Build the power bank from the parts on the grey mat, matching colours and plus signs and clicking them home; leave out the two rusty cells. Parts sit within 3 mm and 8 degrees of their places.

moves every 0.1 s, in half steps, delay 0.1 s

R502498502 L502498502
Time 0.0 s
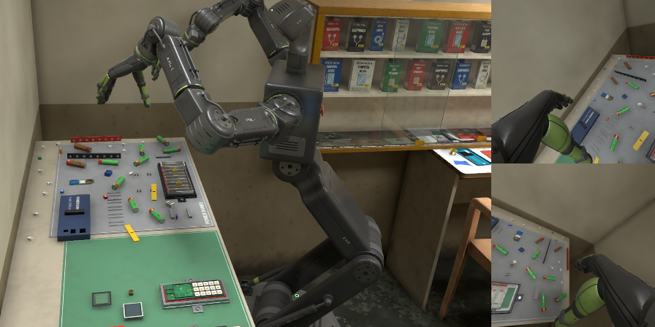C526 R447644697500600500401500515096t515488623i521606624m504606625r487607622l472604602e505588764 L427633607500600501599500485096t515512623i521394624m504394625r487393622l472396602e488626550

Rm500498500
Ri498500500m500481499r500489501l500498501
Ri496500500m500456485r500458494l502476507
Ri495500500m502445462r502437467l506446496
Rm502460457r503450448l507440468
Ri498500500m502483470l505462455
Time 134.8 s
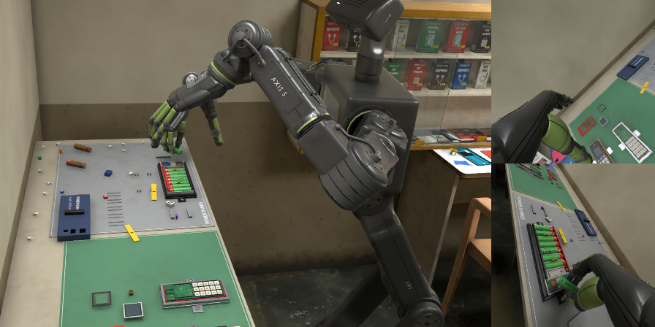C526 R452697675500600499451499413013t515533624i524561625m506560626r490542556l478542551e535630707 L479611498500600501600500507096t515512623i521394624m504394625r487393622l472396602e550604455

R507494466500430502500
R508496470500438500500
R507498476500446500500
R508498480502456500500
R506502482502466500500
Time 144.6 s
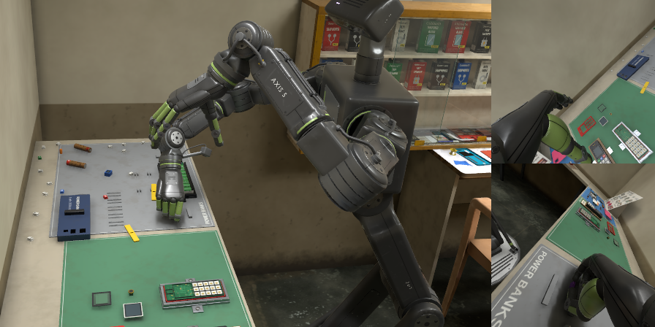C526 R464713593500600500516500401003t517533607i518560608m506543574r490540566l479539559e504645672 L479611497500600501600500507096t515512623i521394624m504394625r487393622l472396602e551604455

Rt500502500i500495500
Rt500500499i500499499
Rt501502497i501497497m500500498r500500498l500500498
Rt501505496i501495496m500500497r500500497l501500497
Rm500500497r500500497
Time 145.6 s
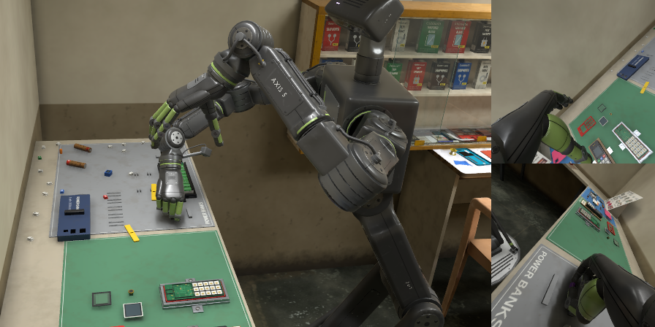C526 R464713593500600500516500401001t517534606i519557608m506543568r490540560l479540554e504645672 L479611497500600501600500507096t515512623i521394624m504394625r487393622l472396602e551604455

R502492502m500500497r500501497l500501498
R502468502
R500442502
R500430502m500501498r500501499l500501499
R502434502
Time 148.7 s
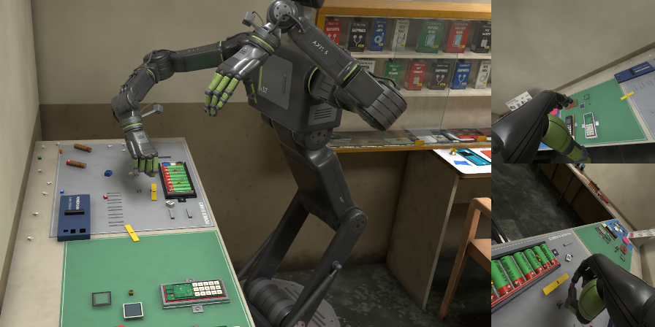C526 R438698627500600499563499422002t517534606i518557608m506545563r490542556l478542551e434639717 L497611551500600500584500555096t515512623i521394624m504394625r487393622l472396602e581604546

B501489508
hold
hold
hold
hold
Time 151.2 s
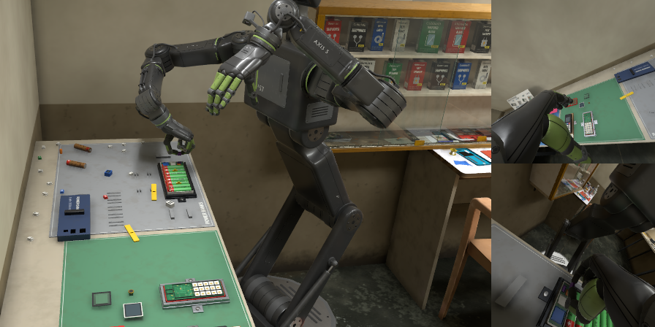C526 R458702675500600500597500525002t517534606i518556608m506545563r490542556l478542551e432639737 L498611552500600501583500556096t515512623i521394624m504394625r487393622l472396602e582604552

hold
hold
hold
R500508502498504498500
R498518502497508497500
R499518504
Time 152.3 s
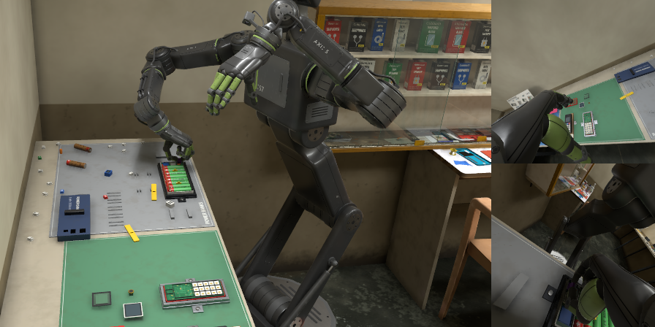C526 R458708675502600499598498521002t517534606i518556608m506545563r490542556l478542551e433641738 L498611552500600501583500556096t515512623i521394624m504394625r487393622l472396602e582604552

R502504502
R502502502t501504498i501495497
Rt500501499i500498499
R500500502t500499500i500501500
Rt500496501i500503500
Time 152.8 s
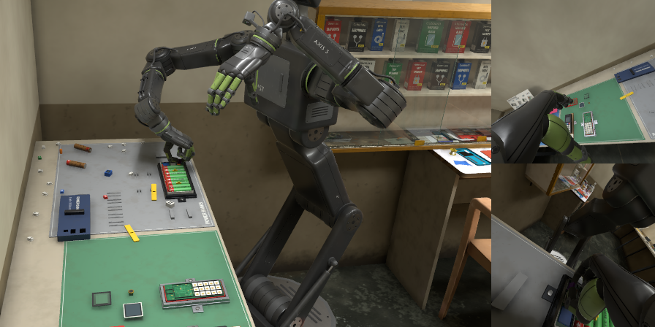C526 R458709674502600499598498521002t518534606i519557608m506545563r490542556l478542551e433642738 L498611552500600501583500556096t515512623i521394624m504394625r487393622l472396602e582604552

R500498502t500494501i500505500
Rt500494501i499507500m500499505r500500503l501498502
R500496502t500499500i499505500m500498507r500499504l500499503
R500492502m500498507r500498507l501498506
R500486502t500502499m500500506r500500504l500499504
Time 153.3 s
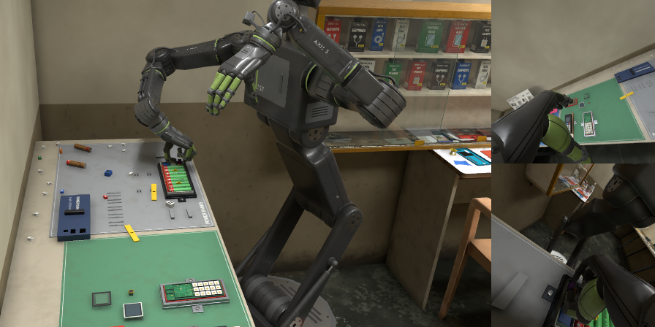C526 R458709674502600499598498521011t517527607i518564608m507544567r490542559l478540553e433642738 L498611552500600501583500556096t515512623i521394624m504394625r487393622l472396602e582604552

R500484502m500500505r500501503l500500503
R500486502t500505500i501495500r500499504l500500503
R502488502t500505500
R502490502r500499502
hold
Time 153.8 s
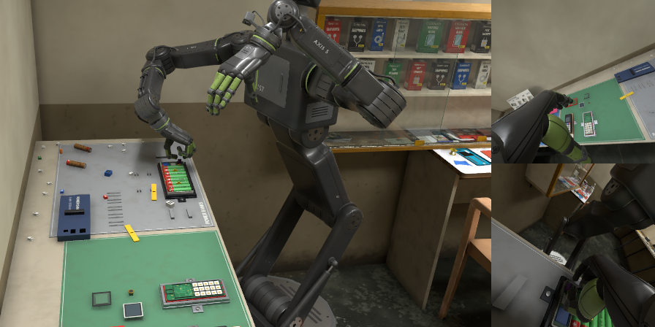C526 R458706675502600499598498521004t517533607i518561608m507543574r490540566l478539559e433641738 L498611552500600501583500556096t515512623i521394624m504394625r487393622l472396602e582604552

Rt500499499i500498499
Rt500501500i500499500
Rt500500499i500498499
Rt500504500i500496500
R500502502501500504500
R500504502501500506500i500496501
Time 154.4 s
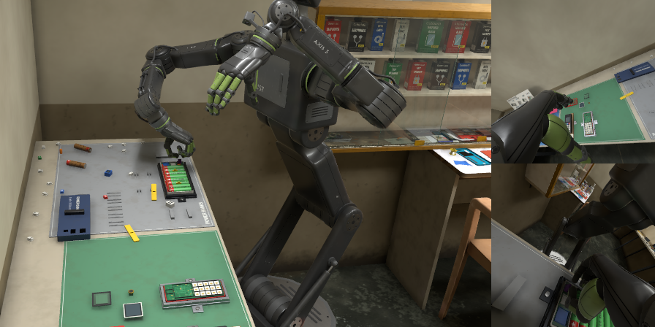C526 R458705675502600499598498521000t517536606i519557607m507543574r490540566l478539560e433640738 L498611552500600501583500556096t515512623i521394624m504394625r487393622l472396602e582604552

R502504502t500502500i500496500
R502504502t500502500i501496500
Rt500502500
R500502502t500504500i500498500
R500504502t500504500
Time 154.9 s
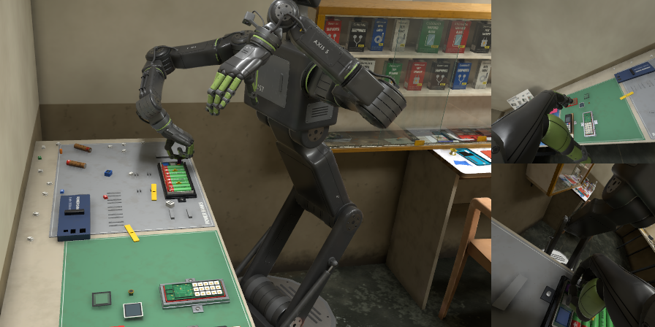C526 R458706675500600500598500521000t518539606i520552608m507543574r490540566l478539560e433641738 L498611552500600501583500556096t515512623i521394624m504394625r487393622l472396602e582604552

R498506502t500500499
R499510504t501502498i501496498m500500499r500500499l501500499
R497514507t501504497i501494497m500500497r500500497l501500497
R495518507t501506498i501494497
R493520508m500500497r500500497l501500497
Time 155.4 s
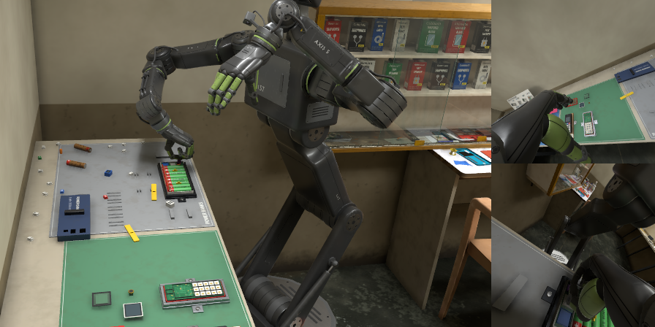C526 R458707675500600499598500521000t517540605i519551606m507543572r490540564l479539558e433641738 L499611552499600501583500556096t515512623i521394624m504394625r487393622l472396602e582604552

Rm500500497r500500497l501500498
Rm500500497l501500498
Ri501494499m500500497r500500497l500500498
hold
Rm500500497r500501497l500500498
R497512505
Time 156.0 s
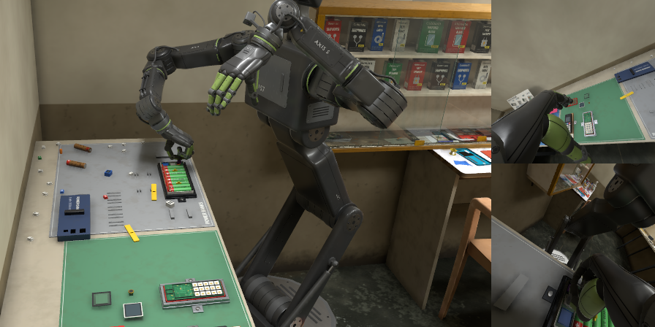C526 R458707675500600499598500521000t517540604i520551605m507543567r490540560l479540554e433641738 L499611552499600501583500556096t515512623i521394624m504394625r487393622l472396602e581604552

R498506502t501505499m500500498
R500500500t501502500i500498500m500500501r500500501l500500501
R502492498t500496501i499505501m500500506r500498503l500500503
R502482498t500492502i498510501r500500505
R500474500500502500500t500494501i499508501m499500506r500500504l500500506e496484499
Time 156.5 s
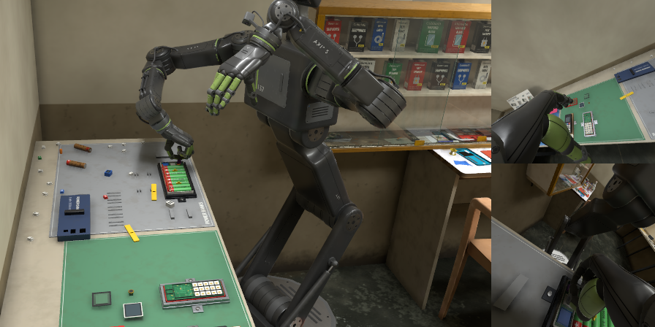C526 R458707675500600500598501521000t518539605i520552607m507543567r490540559l478539554e433641738 L498611552500600501583500556096t515512623i521394624m504394625r487393622l472396602e581604552

R493468504500508500500t500493502i499508501m499500504
R483470506500516500500t500496500r500500502l501499502
R469480507500526500500r500500502l501500501
R459494507500534500500r500500502
R447498510500544500500
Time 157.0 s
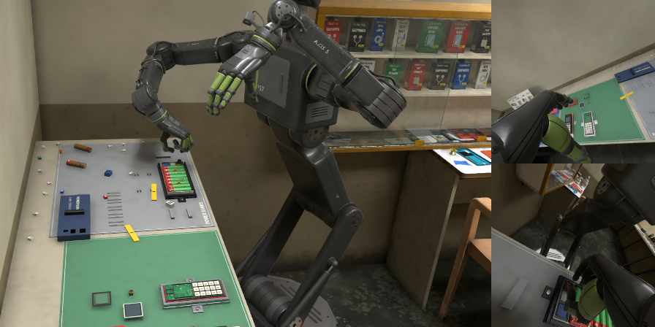C526 R454700675499600500600501509007t517531607i518563608m506543574r490540564l479539559e433637742 L498611552499600501583500556096t515512623i521394624m504394625r487393622l472396602e582604552

R435498512500554500500
R425498512500564500500
R415500515498572500500
R409500516498578500500e518484543
R405498515500580502500e514482534
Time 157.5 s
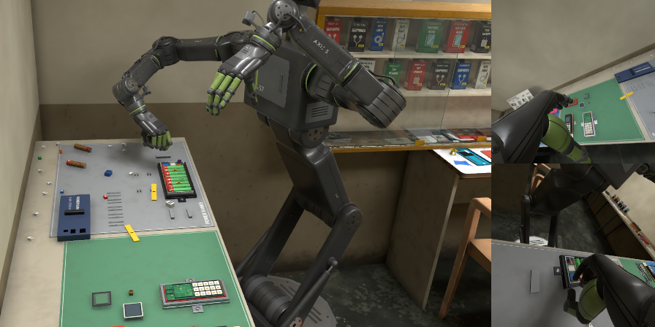C526 R435700677500600500590500457008t517530606i518564608m506543574r490540565l479539560e437635753 L498611552500600501583500556096t515512623i521394624m504394625r487393622l472396602e582604552

R401496514500582502500
R403498513500582502500
R403498515500582502500
R403498515498582502500
R405498513498582502500
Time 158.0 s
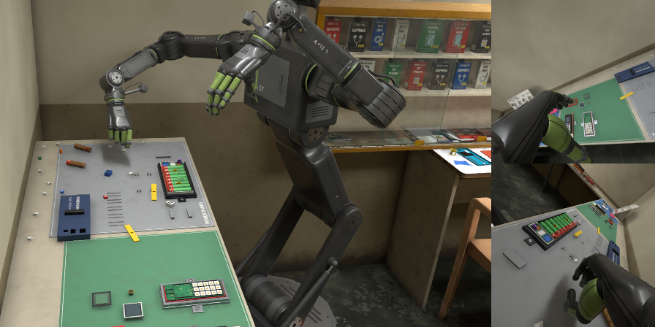C526 R408700681500600501534500406008t517530606i518564608m506543574r490540565l479539560e440632760 L498611552500600501583500556096t515512623i521394624m504394625r487393622l472396602e582604552

R403498513500582502500e498490498 L502498502
R405498513500582502500e492486492
R404496511500582502500
R408498510500580502500
R412498509500576502500
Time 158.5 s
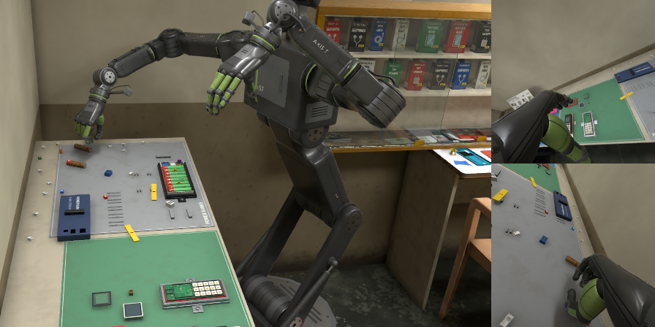C526 R381700685501600500459500409008t517530606i518564608m506543574r490540566l479539560e440630760 L498611553500600501583500556096t515512623i521394624m504394625r487393622l472396602e582604552

R422498509500568502500
R432496507501558504500
R446496506501548504500
R456500504500540502500
R468508503500530502500
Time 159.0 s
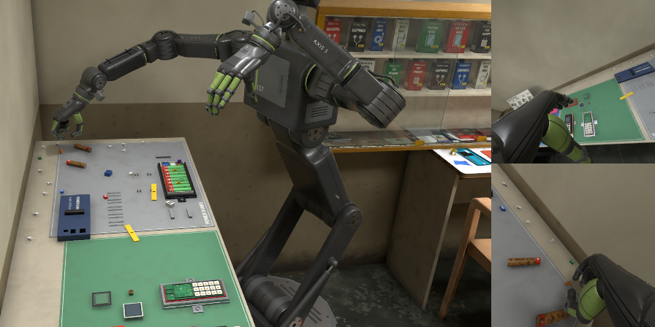C526 R361700688500600499414500448008t517530606i518564608m506543574r490540566l479539560e435630751 L498611553500600501583500556096t515512623i521394624m504394625r487393622l472396602e582604552

R478514503502520502500
R490512502502510500500
R500504500500504500500
hold
hold
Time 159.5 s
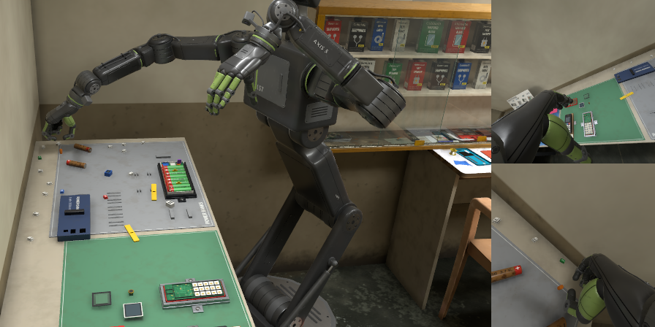C526 R355703688500600500407500464008t517530606i518564608m506543574r490540566l479539560e433632746 L498611553500600501583500556096t515512623i521394624m504394625r487393622l472396602e582604552

hold
hold
R502496500
R502496498
hold
hold
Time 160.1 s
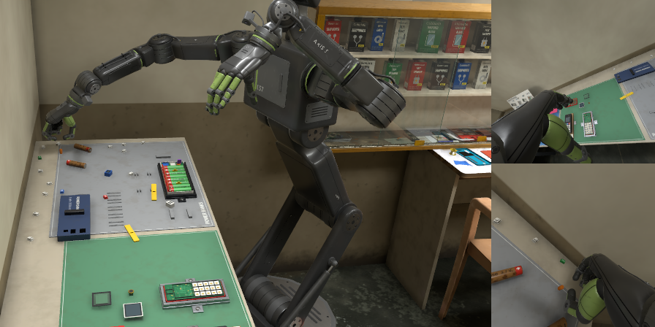C526 R355702688500600500407500463008t517530606i518564608m506543574r490540566l479539560e433632746 L498611553500600501583500556096t515512623i521394624m504394625r487393622l472396602e582604552

hold
R505512495
R506528490
R505538493
R502534500
R502526502
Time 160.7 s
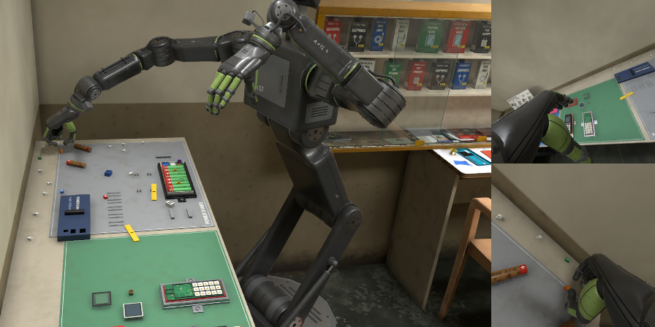C526 R356708686500600500407500463008t517530606i518564608m506543574r490540566l479539560e433634744 L498611553500600501583500556096t515512623i521394624m504394625r487393622l472396602e582604552

R500518502
R502510502e495500489
Rt500505500i500495500
hold
Ri500495500
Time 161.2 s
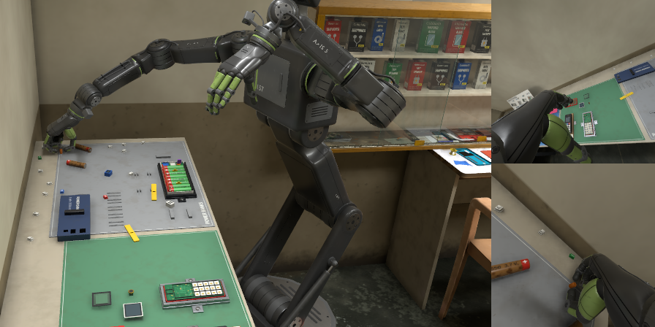C526 R356713686500600500407500463006t517531607i518563608m506543574r490540566l479539560e433636742 L498611553500600501583500556096t515512623i521394624m504394625r487393622l472396602e582604552

Rt500502500i501494500
hold
hold
Rt500500498i500498498l500500499
Rt501503497i501497497m500501498r500501498l500500498
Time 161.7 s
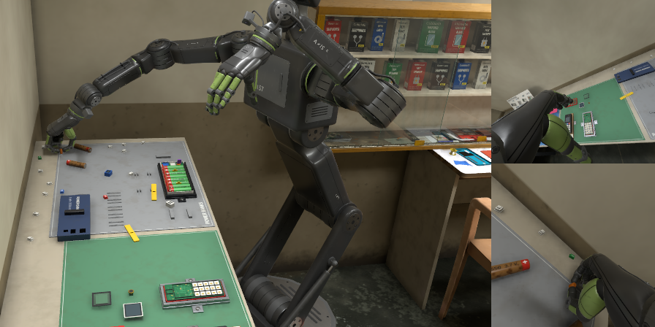C526 R356713686500600500407500463000t517535607i519556609m506543574r490540566l479539560e433636742 L498611553500600501583500556096t515512623i521394624m504394625r487393622l472396602e582604552

Rt501505497i501495496m500500497r500500497l500500497
Rm500500497
Rt501505498i501494498m500500497r500500497l501500497
Rm500500497r500500497
Rm500500497l501501498
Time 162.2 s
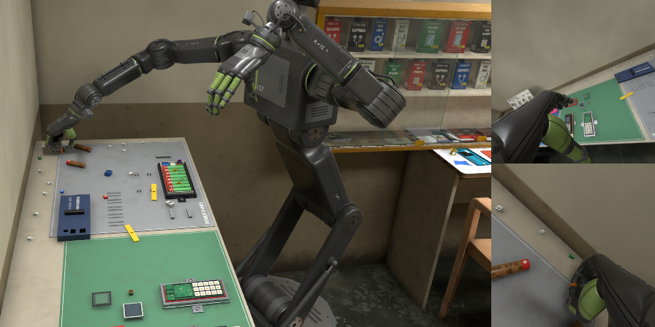C526 R356713686500600500407500463000t518536605i519555607m506543570r490540562l479539556e433636742 L498611553500600501583500556096t515512623i521394624m504394625r487393622l472396602e582604552

R502496502t500506498m500500497r500500497l500500498
R502478502
R502458500500498500500m501500497r500501497l500500498
R510446498500492500500
R522446499500484500500
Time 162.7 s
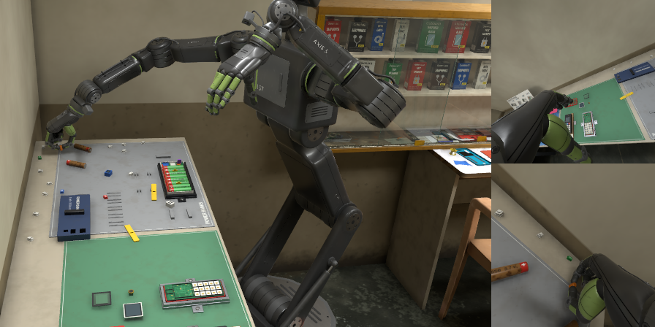C526 R355709686500600500407500463000t517536606i520555608m506544566r491540558l479540553e433634743 L498611553500600501583500556096t515512623i521394624m504394625r487393622l472396602e582604552

R534456497500474500500m500501498r499501499l500501499
R544474494500464500500
R556488492500454500500
R566496492500446500500t502506498r500502499l500501499
R577500489500436498500
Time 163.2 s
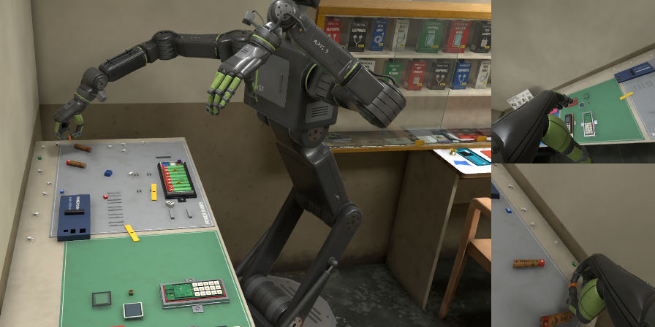C526 R365700685499600500421499439000t517536606i520555608m507544563r490542557l478541552e436630753 L498611553500600501583500556096t515512623i521394624m504394625r487393622l472396602e582604552

R587500487500426498500
R595498487500420498500
R601498486500418498500
R603500486500416498500e503504503
R601500484500414498500e496504493
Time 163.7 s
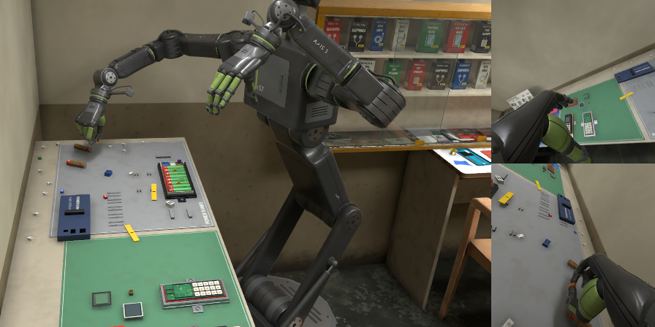C526 R388700682499600500477500403000t518536606i520555608m507544563r490543556l478542551e440631760 L498611553500600501583500556096t515512623i521394624m504394625r487393622l472396602e582604552

R601498484500414498500e493506487
R603500486502414498500
R601498486502414500500
R601498486500416498500
R603500484502416498500
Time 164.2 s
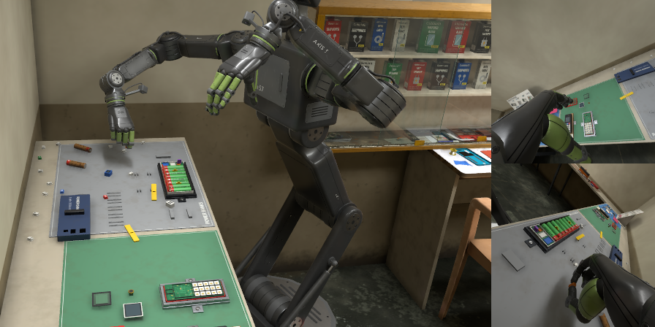C526 R415700678499600500554501416000t518536606i520555608m507544563r490543556l478542551e439632757 L498611553500600501583500556096t515512623i521394624m504394625r487393622l472396602e582604552

R601500486502416498500e480510455
R597498487502418498500e479506449
R592498488502422500500
R583500488500430500500
R572500490500440500500
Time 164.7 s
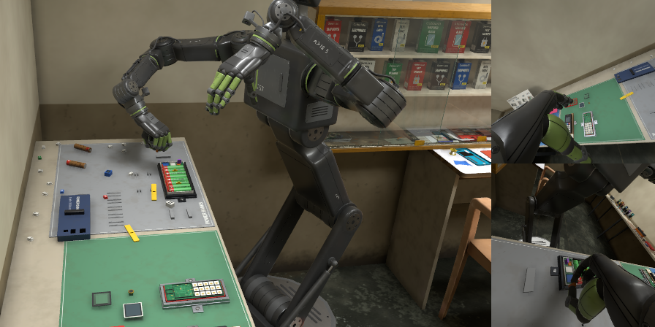C526 R441700674499600500597501477000t518536606i520555608m507544563r490543556l478542551e434635746 L498611552500600501583500556096t515512623i521394624m504394625r487393622l472396602e582604552

R558498493502452500500
R548498494502462498500
R536504496500472498500
R526512498500478500500
R515516501
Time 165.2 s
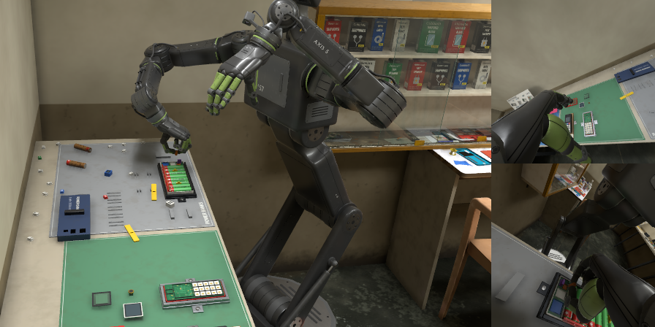C526 R456700672500600500598500520000t518536606i520555608m507544563r490543556l478542551e432638736 L498611552500600501583500556096t515512623i521394624m504394625r487393622l472396602e582604552

R504514501e498502492
R500508502
R500502502
hold
hold
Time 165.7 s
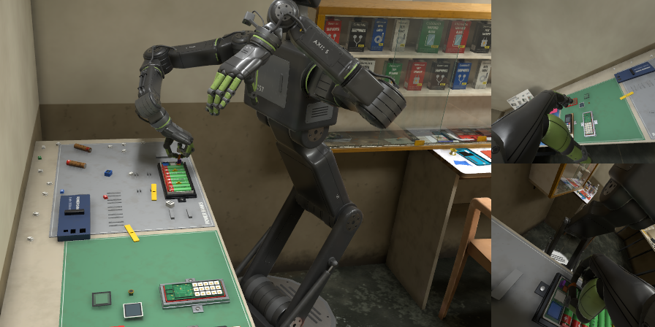C526 R458704671500600500597500525000t518536606i520555608m507544563r490543556l478542551e431639733 L498611552500600501583500556096t515512623i521394624m504394625r487393622l472396602e582604552

hold
hold
R499498504
hold
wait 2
R498508500499498494500
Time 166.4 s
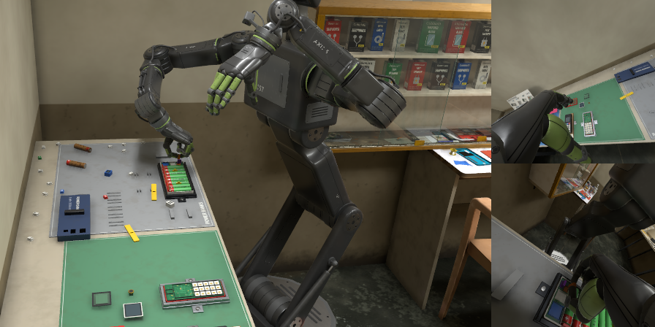C526 R458704672500600500597500525000t518536606i520555608m507544563r490543556l478542551e431639734 L498611552500600501583500556096t515512623i521394624m504394625r487393622l472396602e582604552

R496516501497498488500
R498516502
R500512502
R502508502
R502506502
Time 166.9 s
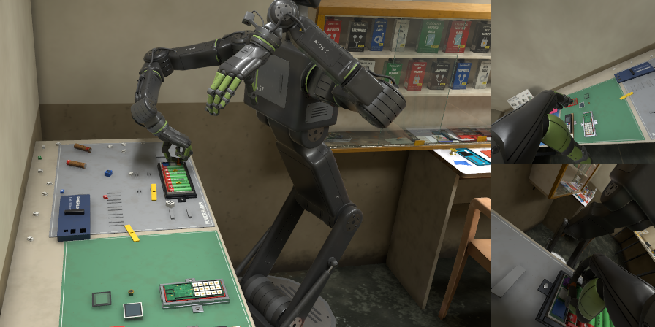C526 R457707671505600499597496525000t518536606i520555608m507544563r490543556l478542551e432641733 L498611552500600501583500556096t515512623i521394624m504394625r487393622l472396602e582604552

R504504501t502506497m500501500
R504502501
R502502502
R502504502t501504498i500495497
R500502502t500501499i500498499
